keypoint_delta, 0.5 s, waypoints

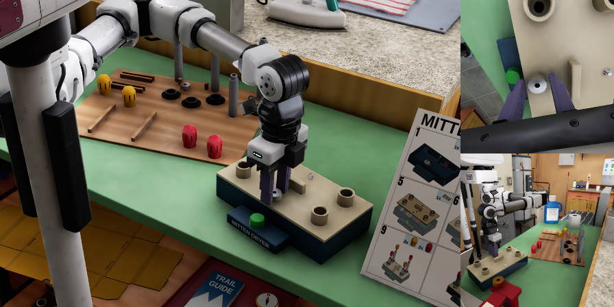R 92 690 901, 0 100 0, 65 0 76, 35. Base. Camera 768, 1 56 83, 100 -2 0

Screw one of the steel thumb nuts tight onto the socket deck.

R500500500523499488477499511 B500500500
